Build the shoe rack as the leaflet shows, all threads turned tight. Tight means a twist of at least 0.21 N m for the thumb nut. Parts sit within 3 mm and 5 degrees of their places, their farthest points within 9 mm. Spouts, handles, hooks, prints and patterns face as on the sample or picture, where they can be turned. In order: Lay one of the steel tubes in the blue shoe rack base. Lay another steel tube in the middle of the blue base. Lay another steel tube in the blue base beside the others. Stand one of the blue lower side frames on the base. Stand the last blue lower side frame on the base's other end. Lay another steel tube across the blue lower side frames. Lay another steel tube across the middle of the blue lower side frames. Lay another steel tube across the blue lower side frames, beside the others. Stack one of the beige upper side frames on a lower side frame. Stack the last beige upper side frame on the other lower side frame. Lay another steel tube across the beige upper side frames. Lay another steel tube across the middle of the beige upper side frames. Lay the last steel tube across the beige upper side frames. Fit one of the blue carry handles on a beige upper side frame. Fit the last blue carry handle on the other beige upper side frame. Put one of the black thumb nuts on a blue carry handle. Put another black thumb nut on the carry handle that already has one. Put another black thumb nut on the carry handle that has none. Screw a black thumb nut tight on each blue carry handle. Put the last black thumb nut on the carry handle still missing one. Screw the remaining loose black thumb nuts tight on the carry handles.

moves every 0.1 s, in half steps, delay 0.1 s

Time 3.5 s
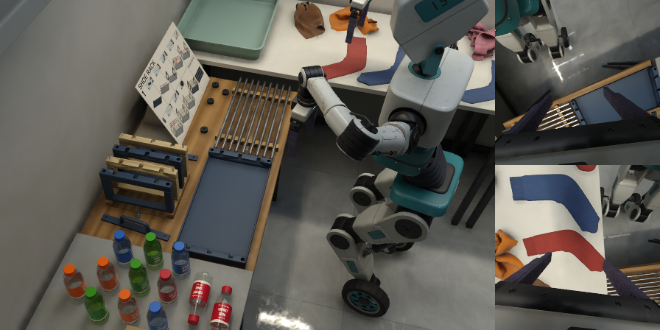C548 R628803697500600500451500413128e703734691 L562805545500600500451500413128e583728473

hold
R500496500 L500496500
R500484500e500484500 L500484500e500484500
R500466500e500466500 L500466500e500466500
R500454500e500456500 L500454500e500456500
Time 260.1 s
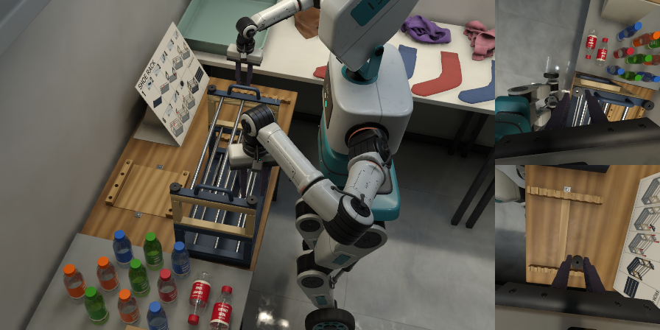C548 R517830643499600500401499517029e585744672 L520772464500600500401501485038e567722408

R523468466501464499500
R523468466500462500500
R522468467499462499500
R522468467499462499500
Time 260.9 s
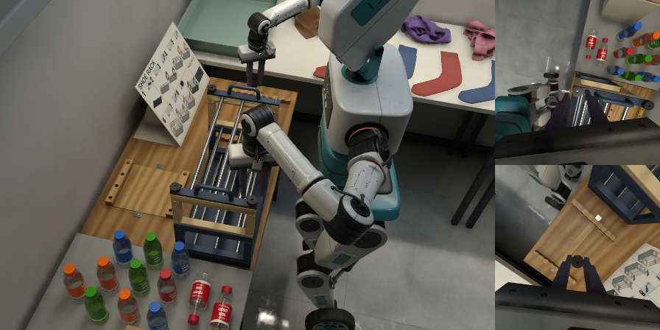C548 R527816628499600500408500461029e587743672 L520772464500600500401500485038e567722408

R516468464500462500500e488486495
R515468463500464500500e490480498
R513468464500462500500
R512470462499462499500
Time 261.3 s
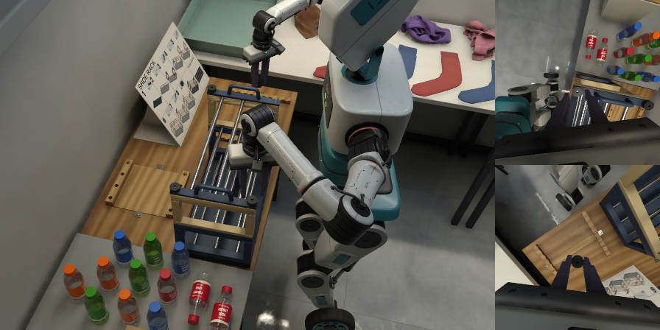C548 R530809620499600501423500436029e584740671 L520772464500600500401500485038e567722408

R511470461499462499500
R509468462500464500500
R508468461500464500500
R507468459499462499500
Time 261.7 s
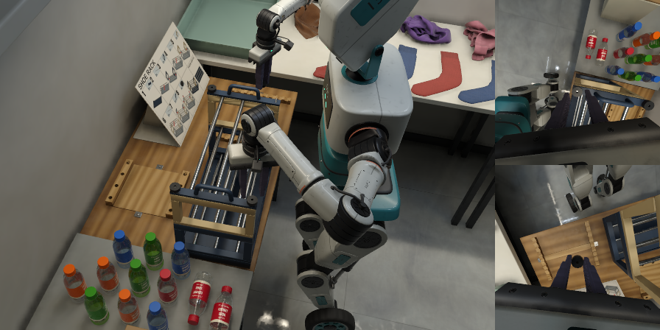C548 R533802611500600500444500417029e579736669 L520772464500600500401500485038e567722408

R507468459499462499500
R507468459500462500500
R507468459500462500500
R505468461500464500500e473468481
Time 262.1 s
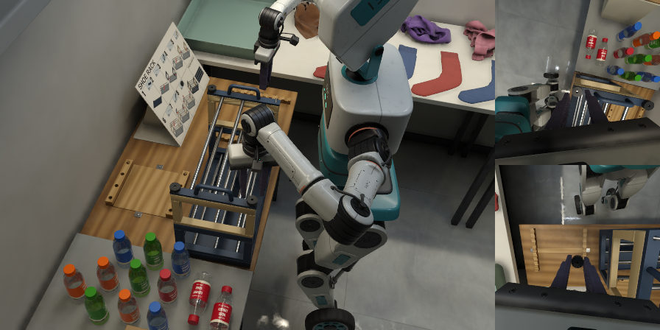C548 R534794601500600500474500403029e572731666 L520772464500600500401500485038e567722408

R505468461499464499500
R507468459499462499500
R507468459500462500500
R505468461500462500500
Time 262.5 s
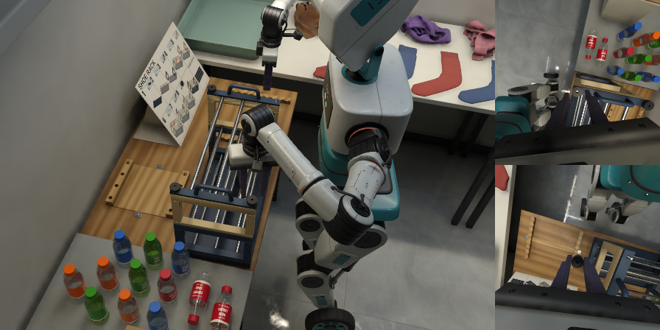C548 R536788594500600500499500400029e565724661 L520772464500600500401500485038e567722408

R508468461500462500500
R508468461500464500500
R505468461500464500500e477472475
R505468461499462499500e478474472
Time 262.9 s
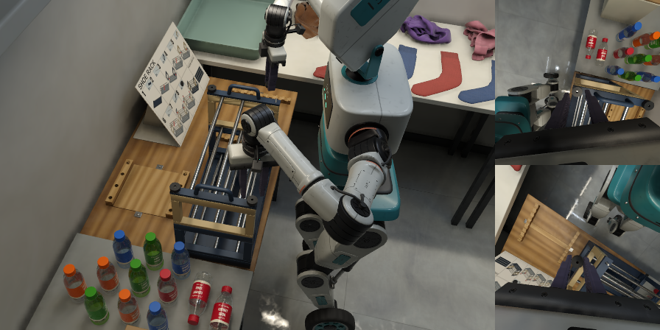C548 R537781585500600501527501404029e559719655 L520772464500600500401500485038e567722408

R507468459499462499500e476476470
R507470459500462500500
R507470459500462500500
R508470461499464499500
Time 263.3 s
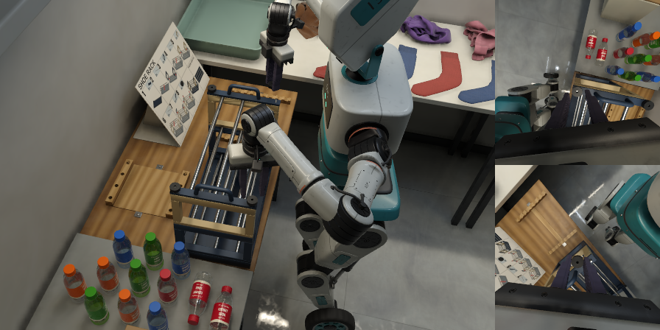C548 R538774576500600501554501416029e554714648 L520772464500600500401500485038e567722408

R506472465500468500500
R504476472499472501500
R504482478499478501500
R502488485499486499500e497488484
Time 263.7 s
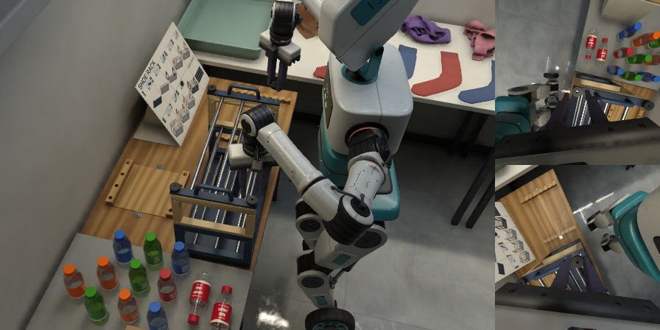C548 R540768569500600500572500431029e550711642 L520772463500600500401500485038e567722408

R500494492500492500500e499490490
R500498497500498500500
hold
hold
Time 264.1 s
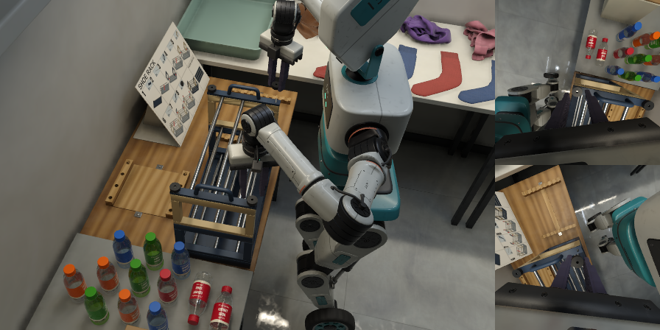C548 R540767567500600500576500435029e550710641 L520772464500600500401500485038e567722408

R501512501
R504528504
R508538509500502500500
R508542509
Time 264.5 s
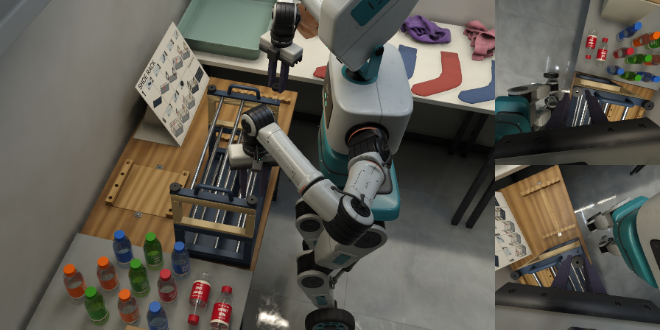C548 R541771568500600500575500434029e549712642 L520772464500600500401500485038e567722408

R505538506
R501530504
R500520500
R500514500
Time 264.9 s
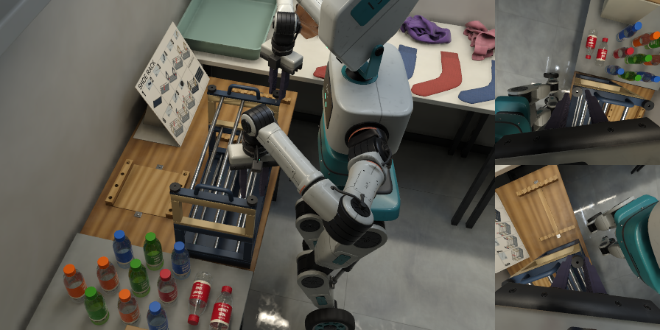C548 R541778569500600500575500434029e549716644 L520772464500600500401500485038e567722408

R500512500e503498500
R500510500
R500506500
hold
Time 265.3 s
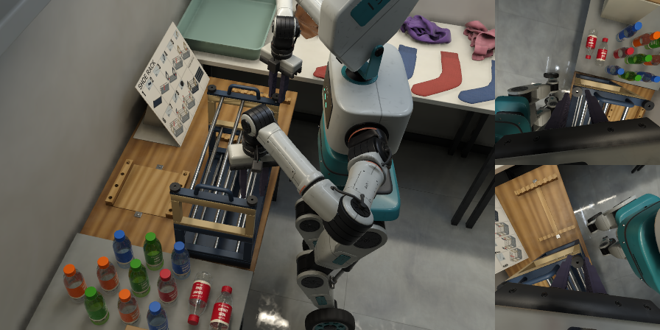C548 R541780569500600500575500434029e549716644 L520772464500600500401500485038e567722408

hold
hold
R500504500 L500504500500492500500
R500506500 L500508500500486500500
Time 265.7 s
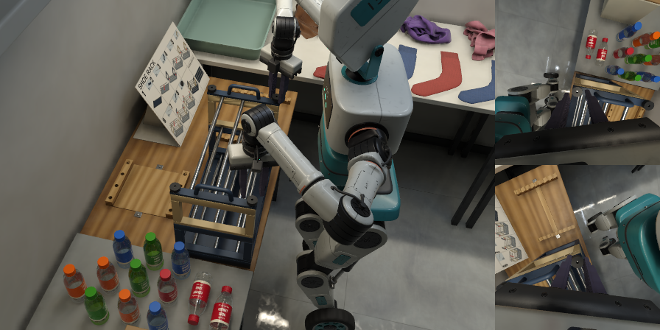C548 R541781569500600500575500434029e549716644 L520773464500600500402500482038e567722408

R500504500 L501510499500482500500
R500504500 L501514499499482501500
L500520500499488501500
L500526500500494500500
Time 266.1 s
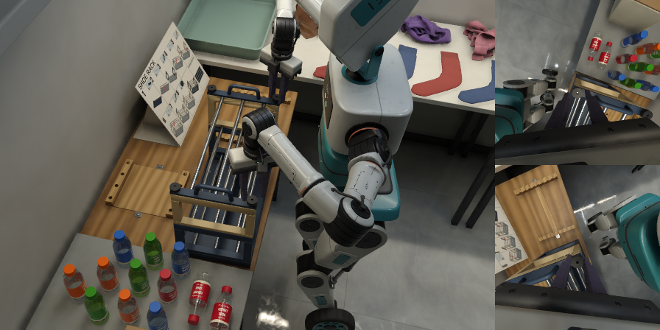C548 R541781569500600500575500434029e549716644 L520776463500600500404500471038e568723407

L500530500
L500528500e504504496
L500516500
hold
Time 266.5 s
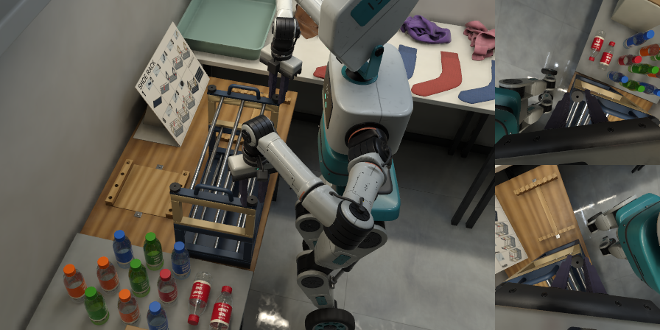C548 R541781569500600500575500434029e549716644 L520781463500600500405500470038e568724406

hold
L500500500500500500462
hold
hold
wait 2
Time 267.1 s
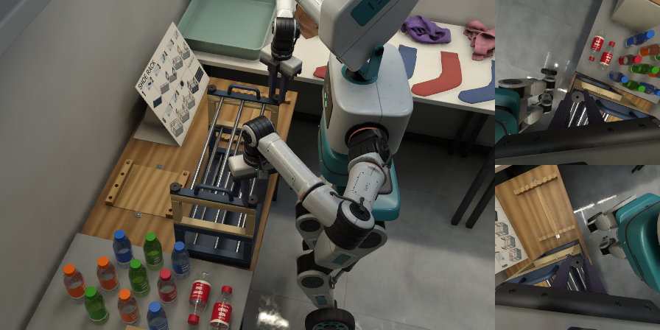C548 R541781569500600500575500434029e549716644 L520781463500600500405500470029e568724406

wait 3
L499500499500544500500
R500504500500508500500 L499500499500590500500
R500504500500546500500 L500500500500606500500
R500504500500586500500e511480498 L500500500500606500500e497502500
